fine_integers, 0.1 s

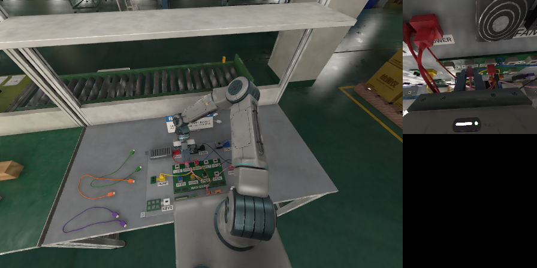R 400 156 51, -65 0 -76, 0 -100 -1, 16. Base. Camera -3 138 802, 60 -10 -79, -16 -99 0
40040,15553,5125,-29407,-71,10857,1639,0,0,0

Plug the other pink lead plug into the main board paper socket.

40028,15559,4129,-29525,-57,10613,39,3,-1,-2
